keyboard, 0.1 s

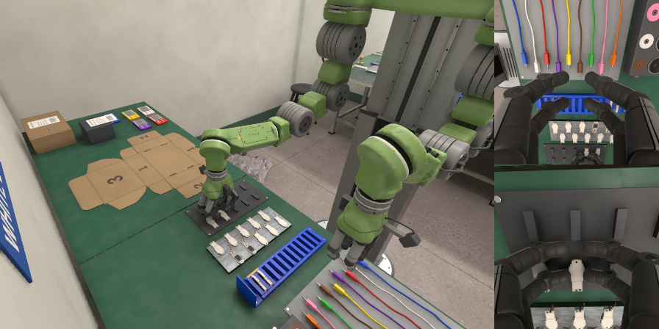R -75 627 604, 0 100 0, 74 0 67, 12, tips 19 -15 130, 18 14 130, -18 15 131, -18 -15 131. L 224 473 339, 0 100 0, -75 0 -66, 18, tips 18 17 147, 18 -17 146, -18 -17 146, -18 17 146. Base. Camera 636, 1 59 81, 100 -2 0

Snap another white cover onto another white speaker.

R> r2
